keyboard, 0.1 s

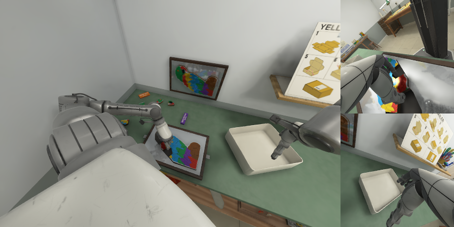R 404 414 226, 0 100 0, 77 0 64, 104, tips 9 -10 133, 25 112 135, 7 113 135, -11 113 131. L -38 680 375, 0 100 0, -60 0 80, 36, tips 13 -15 134, 16 -86 135, 7 -47 79, -11 -43 70. Base. Head 50 47. Camera 719, 0 73 68, 100 0 0

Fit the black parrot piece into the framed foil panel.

L> d2 r7 w12 q4 z5
